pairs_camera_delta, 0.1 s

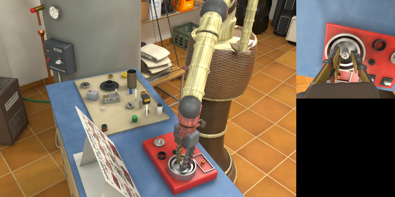R 140 257 1220, -3 82 57, -63 -45 63, 29. Base. Camera 997, 2 -82 -57

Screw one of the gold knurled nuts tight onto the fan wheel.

position x=+0 y=-4 z=-3 rotation rx=-0.1 ry=+0.0 rz=+0.1 grip=+5 | base forward=+0 left=+0 turn_left=+0.0
